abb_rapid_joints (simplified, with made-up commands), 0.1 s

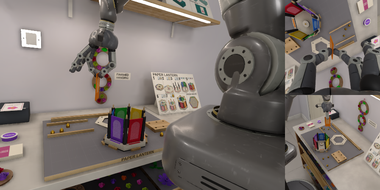R joints 31 20 27 101 -23 65 -60, 608 -54 276, 11 8 -99, 77 63 13, 0, tips 0 -12 174, 30 96 176, 0 10 176, -30 95 176. Torso joints 768. Base. Camera 38 386 351, 58 -78 -21, -78 -61 10
MoveAbsJ [30.6,20.5,27.2,100.6,-22.7,64.8,-59.5], v10, fine, tool0;
g_MoveTo 0.0;
Set_thumb [0.0,-12.0,174.5];
Set_index [30.3,95.9,176.2];
Set_middle [0.0,9.6,176.1];
Set_ring [-30.3,95.0,176.4];
Set_torso [767.7];
Set_base [0.0,0.0,0.0];

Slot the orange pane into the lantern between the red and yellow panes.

MoveAbsJ [34.9,13.4,27.6,106.3,-19.1,66.8,-64.8], v400, fine, tool0;
Set_thumb [0.0,-5.9,171.9];
Set_index [30.3,95.5,176.3];
Set_middle [0.0,0.7,172.2];
Set_ring [-30.3,94.9,176.5];
